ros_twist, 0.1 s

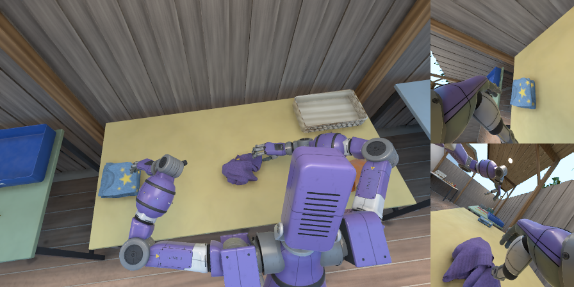R 511 0 903, 10 55 -83, 16 81 56, 49, tips 15 15 124, 21 79 126, 4 79 125, -12 80 122. L 416 517 1052, -26 43 -86, -76 -64 -9, 96, tips 15 12 123, 21 -106 124, 4 -106 125, -13 -107 122. Base. Camera 37 216 1943, 49 0 -87, -11 -99 -6

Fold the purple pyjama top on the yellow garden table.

right_twist: {linear: {x: 0.000, y: 0.000, z: 0.000}, angular: {x: 0.00, y: 0.00, z: 0.00}}
right_gripper: {position: 0.049}
right_thumb: {thumb_x: 0.000, thumb_y: 0.000, thumb_z: 0.000}
right_index: {index_x: 0.000, index_y: 0.000, index_z: 0.000}
right_middle: {middle_x: 0.000, middle_y: 0.000, middle_z: 0.000}
right_ring: {ring_x: 0.000, ring_y: 0.000, ring_z: 0.000}
left_twist: {linear: {x: 0.000, y: 0.000, z: 0.000}, angular: {x: 0.00, y: 0.00, z: 0.00}}
left_gripper: {position: 0.096}
left_thumb: {thumb_x: 0.000, thumb_y: 0.000, thumb_z: 0.000}
left_index: {index_x: 0.000, index_y: 0.000, index_z: 0.000}
left_middle: {middle_x: 0.000, middle_y: 0.000, middle_z: 0.000}
left_ring: {ring_x: 0.000, ring_y: 0.000, ring_z: 0.000}
cmd_vel: {linear: {x: 0.000, y: 0.000}, angular: {z: 0.00}}
